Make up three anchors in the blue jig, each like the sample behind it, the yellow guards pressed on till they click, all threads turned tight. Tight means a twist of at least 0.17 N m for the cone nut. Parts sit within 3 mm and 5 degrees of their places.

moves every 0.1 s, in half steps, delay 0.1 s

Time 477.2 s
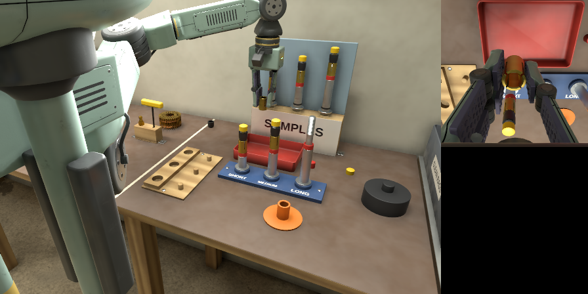C529 R529572454500600500590500457022e444530436

R556462405
R557462404
R557462404e554466478
R556462405
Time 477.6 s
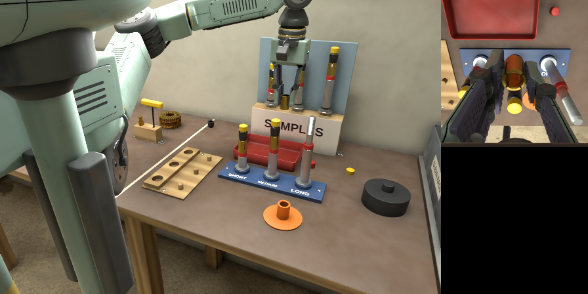C529 R540565435500600500590500457022e454524432

R551466414
R542472430
R526482454
hold
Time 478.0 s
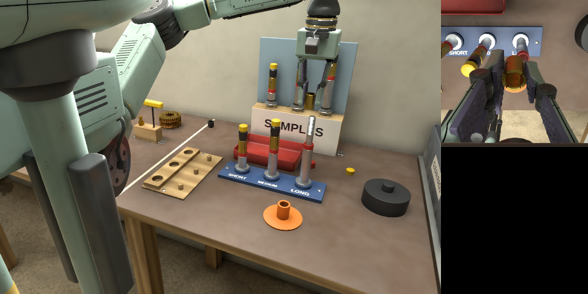C529 R550558418500600500590500457022e464519428

hold
R500500503
hold
R498504493
